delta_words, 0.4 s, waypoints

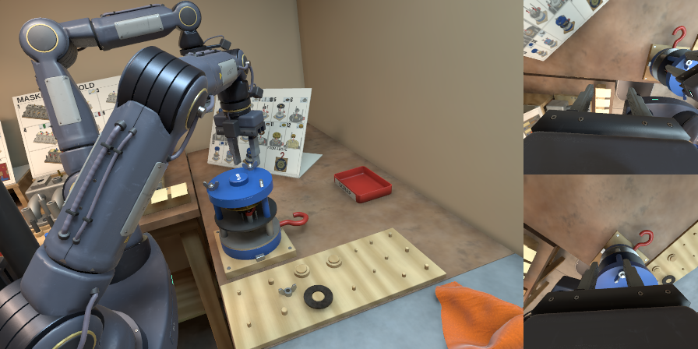R -89 323 730, 0 100 0, 88 0 -48, 45. L -190 213 893, 0 100 0, 28 0 -96, 62. Base. Camera 525, -7 45 89, 99 16 0

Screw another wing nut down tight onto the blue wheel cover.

R left 17 near 37 tipaway 0 open 1 L near 1 tipaway 0 B500500500
